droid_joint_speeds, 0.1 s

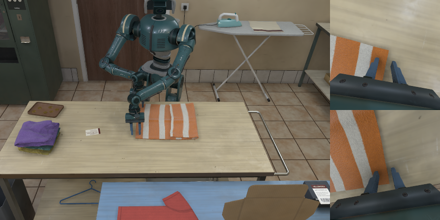R joints 48 13 -76 96 46 -90 53, 384 27 875, 8 9 -99, 38 -92 -6, 34. L joints 64 6 -70 39 -135 73 -120, 644 138 877, 25 17 -95, 43 -90 -5, 34. Torso joints 491. Base. Camera 1833 802 2050, -75 -30 -59, -40 92 3

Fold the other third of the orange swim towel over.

[-0.01, -0.01, -0.01, -0.04, -0.01, 0.03, -0.02, 0.69, 0.00, -0.01, 0.00, -0.04, 0.00, -0.02, -0.02, 0.69, 0.000, 0.000, 0.000, 0.00]
